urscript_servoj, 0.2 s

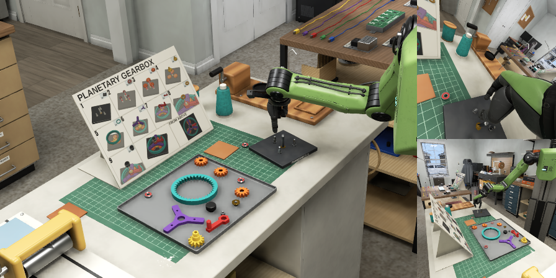R joints 9 37 95 -97 80, 452 -480 78, 0 0 -100, 12 -99 0, 15, tips 15 26 124, 15 68 126, 7 43 74, -10 40 66. Torso joints 815. Base. Camera 204 1201 1060, 23 -83 -52, -97 -23 -6
servoj([0.1557, 0.6420, 1.6494, -1.7013, 1.3880])
rq_move(215)
set_thumb([0.015, 0.026, 0.124])
set_index([0.015, 0.068, 0.126])
set_middle([0.007, 0.043, 0.074])
set_ring([-0.010, 0.040, 0.066])
set_torso([0.815])
set_base([0.000, 0.000, 0.0000])

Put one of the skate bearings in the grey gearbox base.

servoj([0.1556, 0.6419, 1.6486, -1.7004, 1.3870])
rq_move(220)
set_thumb([0.015, 0.028, 0.124])
set_index([0.014, 0.066, 0.126])
set_base([0.000, 0.000, -0.0004])
